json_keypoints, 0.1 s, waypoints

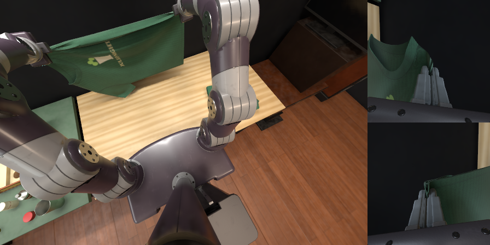R 640 -305 480, 83 -16 -53, -55 -9 -83, 5. L 639 302 478, 83 16 -53, 55 -9 83, 5. Base. Camera -8 -23 835, 32 -15 -94, -42 -91 0
{"right": {"points": [540.7, -285.8, 543.9, 647.0, -304.1, 490.1, 633.5, -306.2, 469.7]}, "left": {"points": [539.6, 283.1, 541.6, 646.0, 301.1, 487.9, 632.5, 303.3, 467.5]}, "base": [0.0, 0.0, 0.000]}

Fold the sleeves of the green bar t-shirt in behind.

{"right": {"points": [512.2, -286.7, 513.3, 614.3, -305.2, 452.1, 601.7, -306.9, 435.2]}, "left": {"points": [514.1, 283.5, 516.2, 613.5, 301.8, 450.6, 599.7, 303.6, 433.8]}, "base": [0.0, -0.3, -0.001]}
